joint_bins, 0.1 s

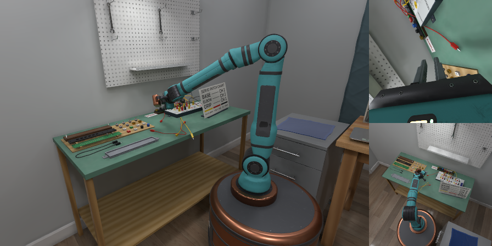R joints -24 -6 127 -78 33 14, 681 141 879, 82 -22 -52, -48 23 -85, 19. Base. Camera -418 1000 1252, 68 -65 -34, -70 -72 -2

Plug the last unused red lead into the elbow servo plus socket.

125 126 130 123 125 147 43 128 128 128
